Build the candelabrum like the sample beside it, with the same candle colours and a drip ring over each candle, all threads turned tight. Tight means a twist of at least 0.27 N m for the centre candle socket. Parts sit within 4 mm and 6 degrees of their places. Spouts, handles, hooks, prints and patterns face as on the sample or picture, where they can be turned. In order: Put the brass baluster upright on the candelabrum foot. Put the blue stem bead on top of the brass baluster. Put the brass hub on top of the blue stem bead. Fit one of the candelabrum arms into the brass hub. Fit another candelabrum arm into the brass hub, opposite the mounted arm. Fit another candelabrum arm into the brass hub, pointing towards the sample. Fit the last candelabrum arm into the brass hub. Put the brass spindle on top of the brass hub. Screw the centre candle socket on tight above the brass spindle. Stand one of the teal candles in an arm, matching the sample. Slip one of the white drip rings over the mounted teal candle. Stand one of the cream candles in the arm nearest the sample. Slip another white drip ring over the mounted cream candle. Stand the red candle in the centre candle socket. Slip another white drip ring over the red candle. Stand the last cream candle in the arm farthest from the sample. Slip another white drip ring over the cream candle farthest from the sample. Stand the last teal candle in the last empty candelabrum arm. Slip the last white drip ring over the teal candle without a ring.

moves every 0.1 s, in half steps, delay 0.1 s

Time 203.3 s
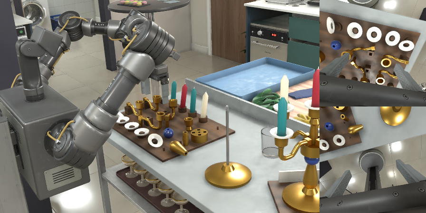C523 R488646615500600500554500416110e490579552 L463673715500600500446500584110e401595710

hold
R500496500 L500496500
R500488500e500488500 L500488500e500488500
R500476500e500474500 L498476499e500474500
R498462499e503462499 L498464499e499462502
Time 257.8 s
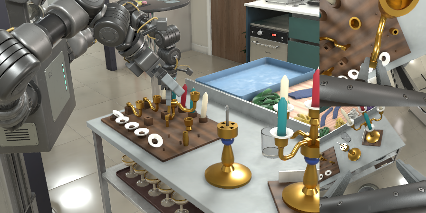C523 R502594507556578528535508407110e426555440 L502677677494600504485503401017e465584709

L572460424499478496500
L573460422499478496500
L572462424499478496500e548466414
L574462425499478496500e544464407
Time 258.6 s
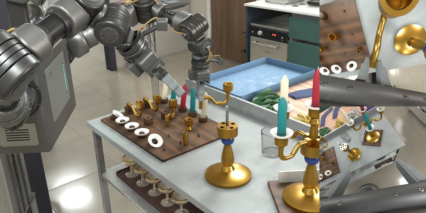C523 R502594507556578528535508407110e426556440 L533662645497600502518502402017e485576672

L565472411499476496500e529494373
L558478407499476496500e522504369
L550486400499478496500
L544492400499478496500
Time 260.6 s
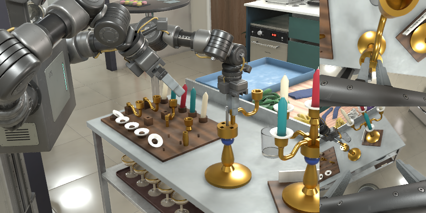C523 R502594507556578528535508407110e426556440 L554661605500600501549500413017e489588619

hold
L500500500501500498500
hold
hold
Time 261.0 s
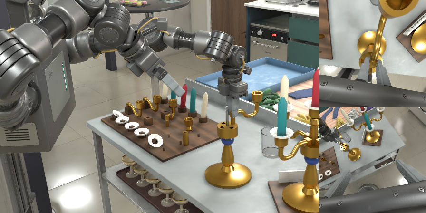C523 R502594507556578528535508407110e426556440 L554662605500600501549501413017e489589620

hold
hold
L500516500
L500534500
L500538500
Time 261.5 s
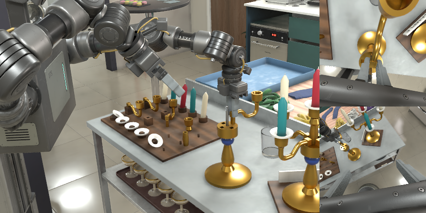C523 R502594507556578528535508407110e426555440 L554663605501600501549500413017e489589620

L500528500
L502514501
L500504500
hold
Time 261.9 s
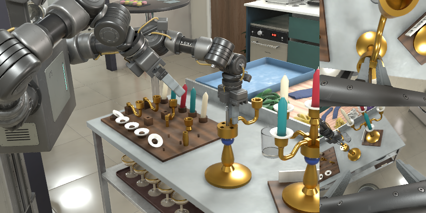C523 R502594507556578528535508407110e426555440 L554669605501600501549500413017e490593620

hold
hold
L500504500500500500513
hold
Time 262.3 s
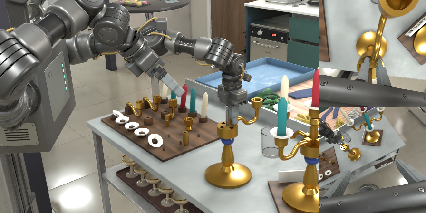C523 R502594507556578528535508407110e426556440 L554669605501600501549500413017e490593620

hold
hold
L502490501
L499474502
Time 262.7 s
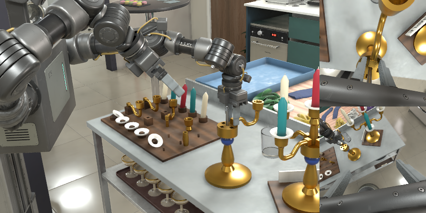C523 R502594507556578528535508407110e426556440 L554670605501600501549500413030e490593620

L499458502
L500446500
L498446499
L498458499
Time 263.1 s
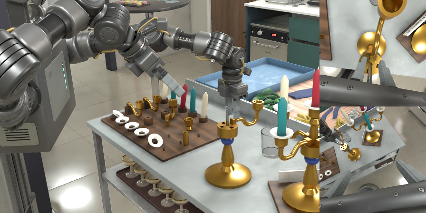C523 R502594507556578528535508407110e426556440 L554662605501600501549500413030e489589620

L498476499
L500490500e497488501
hold
hold
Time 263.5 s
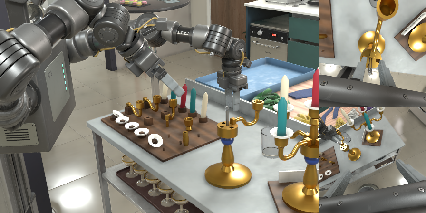C523 R502594507556578528535508407110e426556440 L554656605501600501549500413030e488585619

hold
L490502524500492500500
L478506550500486500500
L467508578499480502500
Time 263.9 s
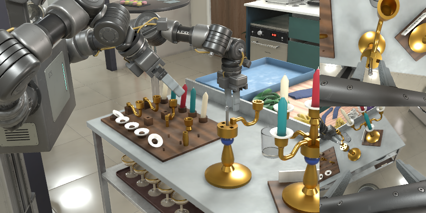C523 R502594506556578528535508407110e426555440 L553656606501600501551501414030e488584622

L460508594499476502500
L455510603500474500500
L453510603500472500500
L454510599500472500500e478488623
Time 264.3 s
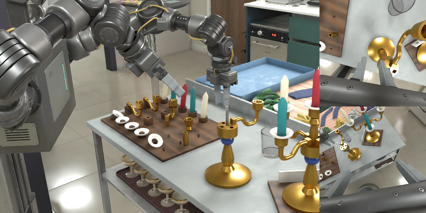C523 R502594507556578528535508407110e426556440 L546658624501600501564501423030e490578649

L455510597502474501500e471482606
L453512598501474503500e465482600
L454512601499472502500
L453512603499472502500
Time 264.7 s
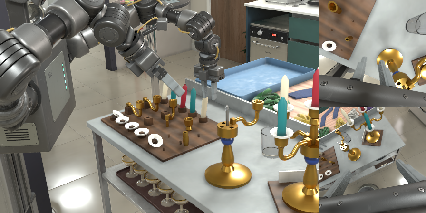C523 R502594507556578528535508407110e426556440 L536661645500600502578501437030e484575673

L455512603502472501500
L456512601502474501500
L454512601502474501500
L454510599500472500500
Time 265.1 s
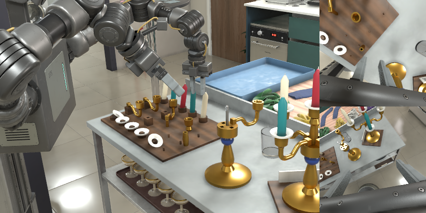C523 R502594507556578528535508407110e426556440 L527663667500600502589501454030e475576693

L456510600500472500500
L456512600502474501500e447510563
L456512601502474501500e447508557
L456512600502472501500
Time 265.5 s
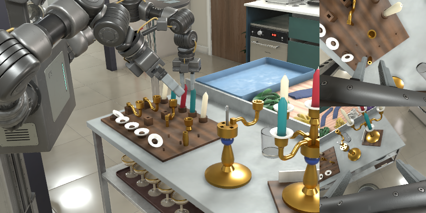C523 R502594507556578528535508407110e426556440 L518666688499600502596501473030e464579708

L454512599502472501500
L454510599502472501500
L456510601502474501500
L456512601500474500500
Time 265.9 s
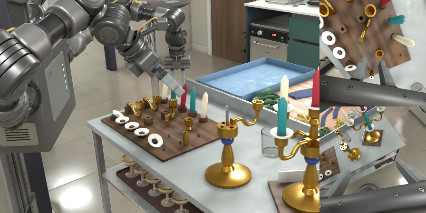C523 R502594507556578528535508407110e426556440 L508668709499600503600502493030e452583720

L454514599502472501500
L453516598503472499500
L452516594503474499500
L445522594502472501500
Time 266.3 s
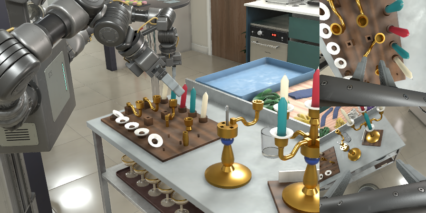C523 R502594507556578528535508407110e426556440 L499671730498600503599501512030e441588727

L443526589502472501500
L438532585502472501500
L436534583503472499500
L434538578503472499500
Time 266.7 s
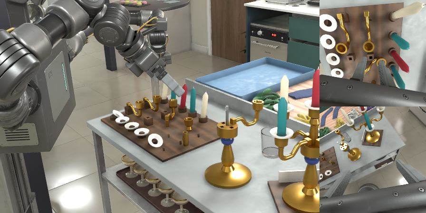C523 R502594507556578528535508407110e426556440 L487676749498600503595501532030e432594733

L432540575503474499500
L433544573502474501500
L440544565502476501500
L462544542502484501500
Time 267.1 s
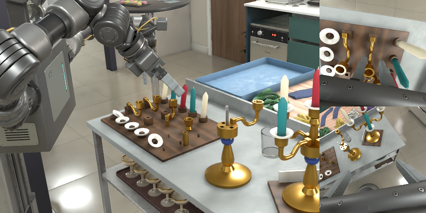C523 R502594507556578528535508407110e426556440 L473685765497600504586500550030e423600736

L481542521
L494526506
hold
hold
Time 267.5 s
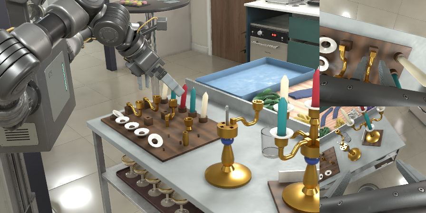C523 R502594507556578528535508407110e426556440 L467693771497600504583500556030e422603736

hold
hold
Re500500500 L502518501500498500500e503514499
L502536501498498499500e510520495
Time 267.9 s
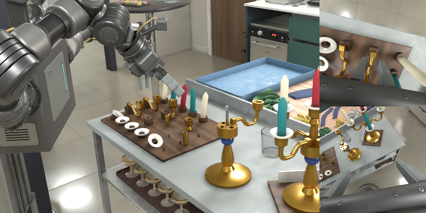C523 R502594507556578528535508407110e426556440 L467693771497600504583500556030e422603736

L499548502
L502550501
L500546500
L498536499
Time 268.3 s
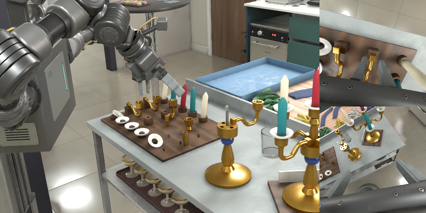C523 R502594507556578528535508407110e426555440 L468702771497600503582501557030e425607736

L498528499
L500522500
L500514500
hold
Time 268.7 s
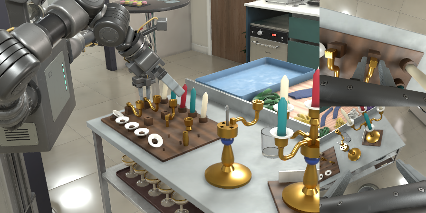C523 R502594507556578528535508407110e426555440 L467709771497600503582501557030e427610735

hold
L500498500500500500480
hold
hold
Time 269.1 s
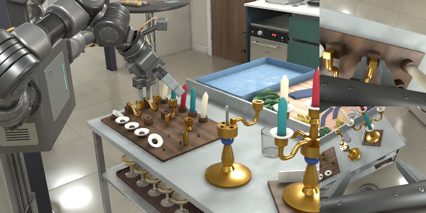C523 R502594507556578528535508407110e426555440 L467709771497600503582501557030e427610735

hold
hold
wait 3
L500478500
L500454500
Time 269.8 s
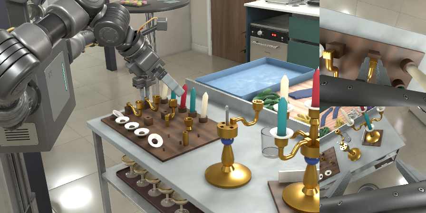C523 R502594507556578528535508407110e426555440 L467709771497600503582501557017e427610735

L499436496
L502432488500502500500
L513442460498510499500
L526454431498520499500
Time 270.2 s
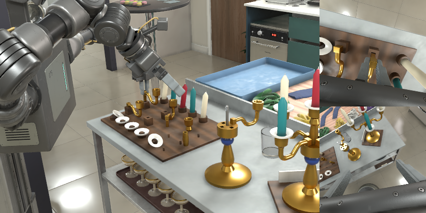C523 R502594507556578528535508407110e426555440 L468698771497600504583501556017e423606736

L534462412498524499500
L539464401498526499500
L538466399497526501500
L537466396497528501500
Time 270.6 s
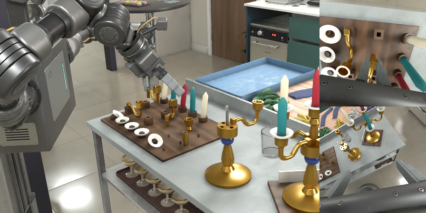C523 R502594507556578528535508407110e426555440 L474690754498600504590500543017e420604737

L537464396496528501500
L539466397496528501500e535478490
L538466399496526501500e545470485
L539466397497526501500e550466482
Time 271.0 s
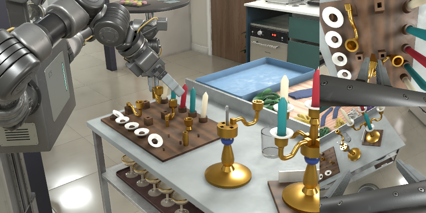C523 R502594507556578528535508407110e426555440 L482682730498600504598501521017e428599735

L537466396497528501500e553464479
L537466396496528499500e555454473
L537464396496528501500e561448465
L535464400497526501500e563448459
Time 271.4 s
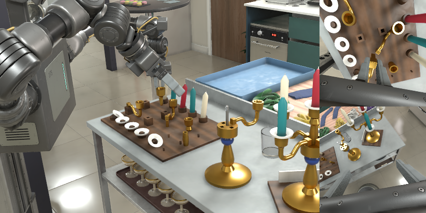C523 R502594507556578528535508407110e426555440 L489676712498600503600502504017e436593731

L538466399497526501500e564454455
L538466399496526499500e564462451
L536466398496528501500e562452444
L536464398498528499500e562448436
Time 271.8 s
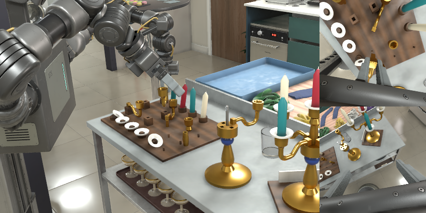C523 R502594507556578528535508407110e426555440 L497669691498600503599502485017e450583721

L535464400498528499500e558456434
L535466400497528501500e557466432
L537466401497526501500e554470429
L537466401498526499500e550472428
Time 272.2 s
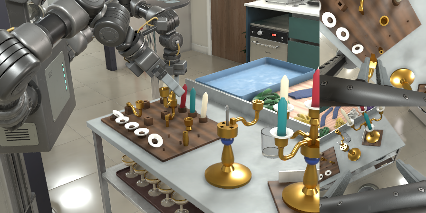C523 R502594507556578528535508407110e426555440 L505662670499600502593502464017e463574707

L537466401498528499500e547472423
L535466400498528499500e542472419
L540468399498528499500e539476414
L542472398498528499500e539482409
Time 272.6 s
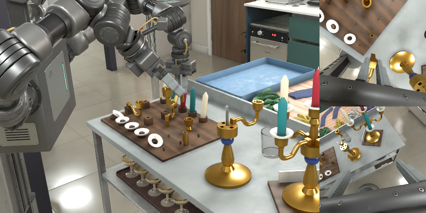C523 R502594507556578528535508407110e426555440 L512655649499600502585502447017e473568691

L548480400498528499500e538488405
L554490402498528499500e536496398
L558500409498526499500e533504395
L562508408498528499500
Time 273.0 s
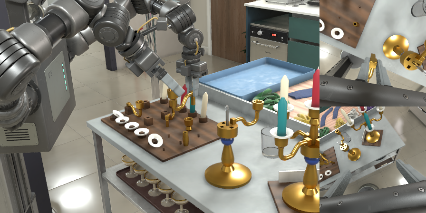C523 R502594507556578528535508407110e426556440 L524651626500600502570501429017e483566664

L565512411498528499500
L564518417498526499500
L561518425498524499500
L554522435498522499500
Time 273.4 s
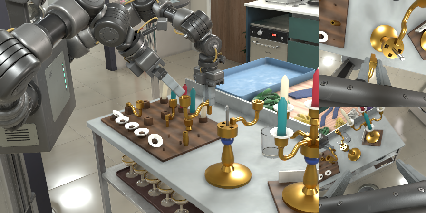C523 R502594507556578528535508407110e426556440 L537654607499600501555501417017e487572639

L534526458501514498500
L516528482501506498500
L504518499
hold
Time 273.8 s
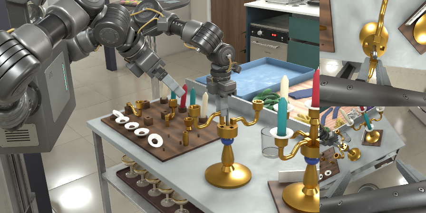C523 R502594506556578528535508407110e426556440 L544659599500600501548501412017e488577629

hold
hold
hold
L499500497499500502500
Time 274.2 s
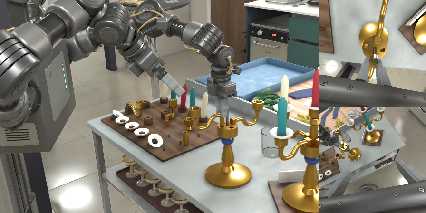C523 R502594507556578528535508407110e426556440 L544660600501600501548500412017e488578629

hold
hold
L499500502497502501500
L499502502
